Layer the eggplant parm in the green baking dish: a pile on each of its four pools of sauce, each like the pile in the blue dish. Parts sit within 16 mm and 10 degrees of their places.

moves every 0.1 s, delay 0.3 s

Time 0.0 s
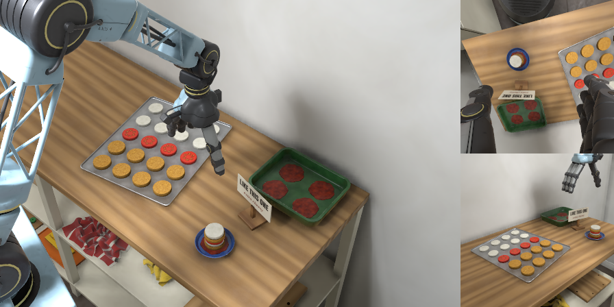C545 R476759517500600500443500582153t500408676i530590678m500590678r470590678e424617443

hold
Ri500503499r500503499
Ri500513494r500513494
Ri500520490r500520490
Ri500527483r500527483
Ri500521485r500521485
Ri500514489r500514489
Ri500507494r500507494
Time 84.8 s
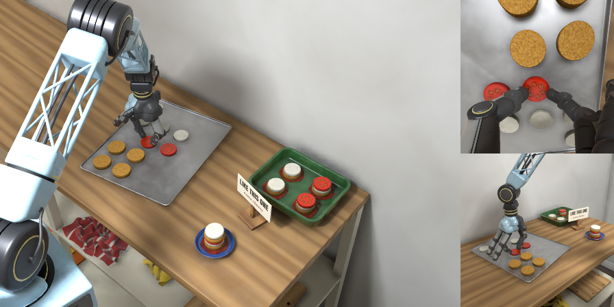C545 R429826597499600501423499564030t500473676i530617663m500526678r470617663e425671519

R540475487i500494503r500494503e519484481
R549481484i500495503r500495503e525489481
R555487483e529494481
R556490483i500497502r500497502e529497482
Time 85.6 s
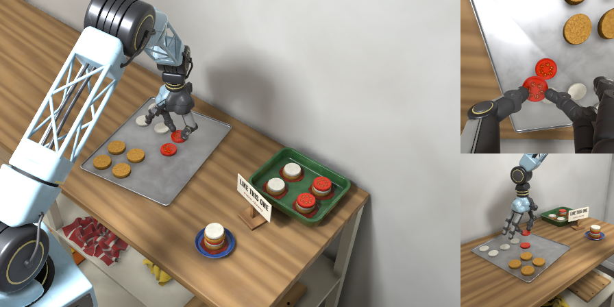C545 R457812588499600501423499564027t500473676i530603672m500523678r470603672e439662507

R555498483
R556498483
R556499482
R556499482
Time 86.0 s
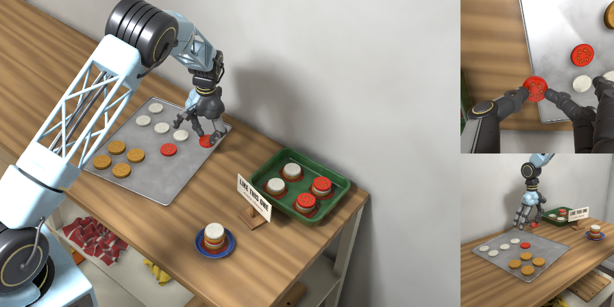C545 R480810582499600501423498564027t500473676i530603673m500523678r470603673e450664500

R555501482
R556500483
R556502482
R556502482
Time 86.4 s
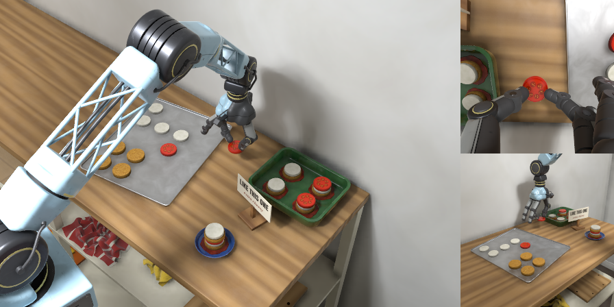C545 R503810575499600501423498564026t500473676i530603673m500523678r470603673e462668494

R555503482
R554503483
R546504486
R536504489
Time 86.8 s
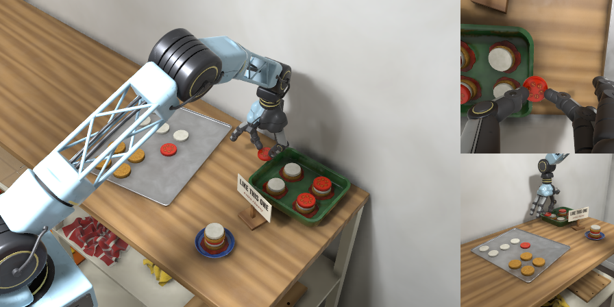C545 R526811568499600501423498564026t500473676i530603673m500523678r470603673e472675488

R520502494
hold
hold
R499500500
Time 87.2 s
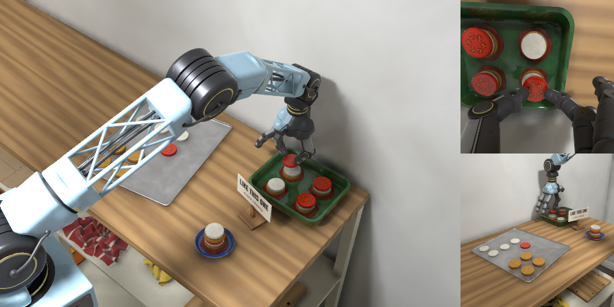C545 R543812563499600501424498564026t500473676i530603673m500522678r470603673e480685484

R500502500
R500512501
R500521502i500500499r500500499
R499519501t500500499i500506496m500500499r500506496
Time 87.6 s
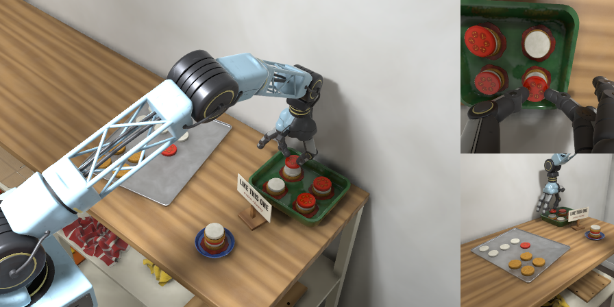C545 R544812563499600501423499564026t500473676i530603673m500522678r470603673e481686484

R500510500t500495500i500516490m500506500r500516490
Rt500492500i500516489m500510500r500516489
Ri500515488m500509501r500515488
hold
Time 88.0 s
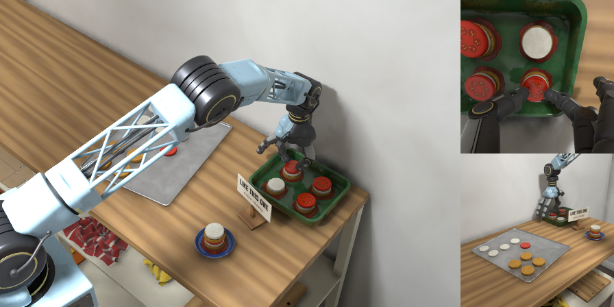C545 R544819563499600501423499564026t500473675i530606671m500523677r470606671e482690486

Ri500506495
R499498500
R499493500
R498487500
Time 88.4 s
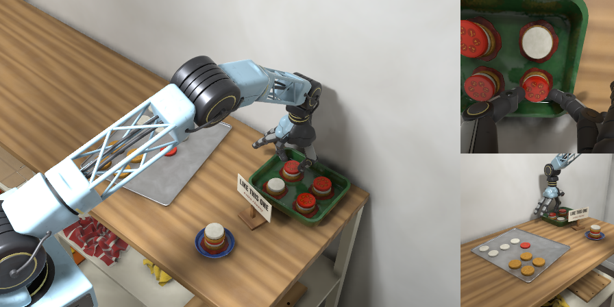C545 R544819563499600501423499564043t500466676i530623658m500532678r470623658e482690486

R489485502
R478488506
R463493511
R453495513
